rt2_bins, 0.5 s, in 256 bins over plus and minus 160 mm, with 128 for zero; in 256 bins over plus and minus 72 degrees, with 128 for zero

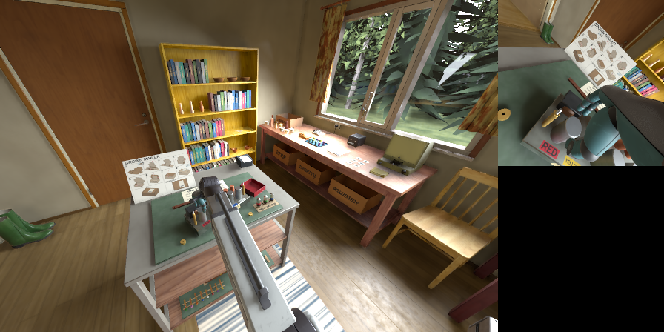R 692 -95 160, 0 -1 -100, 100 9 0, 53, tips 15 13 122, 24 81 123, 7 81 123, -9 32 79, -18 32 70. Base. Camera 24 114 797, 67 -54 -51, -63 -78 0

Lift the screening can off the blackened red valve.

0 128 128 108 128 128 128 143 128 132 128 128 122 128 128 122 128 128 128 128 128 128 128 128 128 128
